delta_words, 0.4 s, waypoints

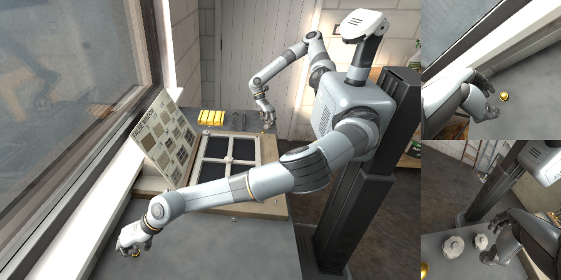R 317 709 1209, 1 100 -1, 54 -1 -84, 54, tips 17 11 123, 27 82 125, 6 82 125, -13 40 67. L -230 692 420, -2 100 0, 99 2 13, 33, tips 17 -22 123, 26 -72 125, 6 -71 125, -13 -40 67. Base. Camera 718, -1 57 82, 100 1 0

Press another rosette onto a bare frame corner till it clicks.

R right 8 down 15 away 3 ccw 13 open 1t500500500i500500500r500500499 L right 0t500500500i500501500m500499500r500500501 B500500500
